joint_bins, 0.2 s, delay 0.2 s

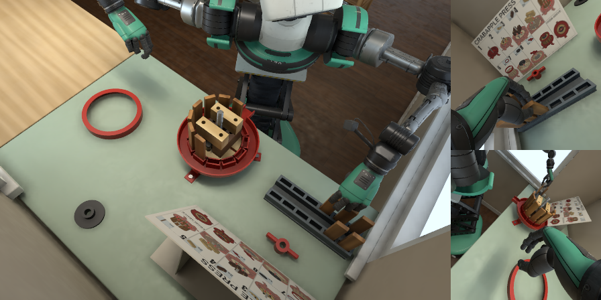R joints 128 119 -71 116 131 -105 -46, 271 -430 192, 0 0 -100, 51 86 0, 21, tips 15 28 124, 23 64 125, 6 65 126, -10 40 66, -22 39 60. L joints 126 55 -97 93 96 -61 8, 629 202 133, 1 0 -100, -86 50 -1, 8, tips 15 -33 125, 24 -57 126, 6 -56 126, -10 -41 65, -22 -39 59. Torso joints 132. Base. Camera 975 -90 895, -50 -3 -87, -16 99 6

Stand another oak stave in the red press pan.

128 128 128 128 128 128 128 56 128 128 128 128 128 128 128 128 128 128 128 128 128 128 128 132 125 132 125 131 121 128 0 128 128 128 128 128 128 128 129 127 128 128 127 128 127 127 128 128 128 128
